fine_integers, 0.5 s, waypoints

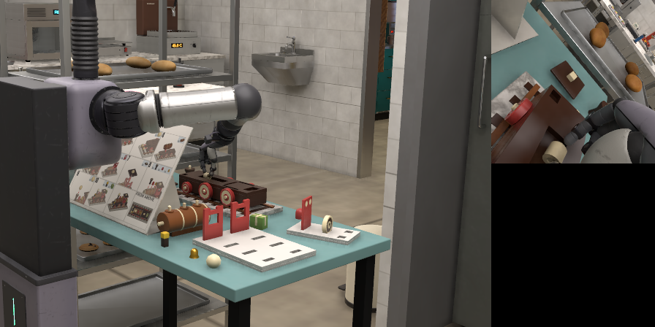R 472 32 90, 0 3 -100, 6 100 3, 12, tips 13 22 104, 13 57 105, 6 37 62, -8 34 55. Base. Camera -897 -1678 615, 65 73 -22, 75 -66 2
47172,3216,8987,996,31383,431,1198,1281,2239,10416,1295,5742,10468,556,3652,6182,-839,3388,5520,0,0,0

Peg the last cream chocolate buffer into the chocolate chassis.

47172,3216,7787,919,31346,481,1344,1279,2086,10433,1290,5786,10586,556,3653,6284,-842,3373,5545,22,8,2
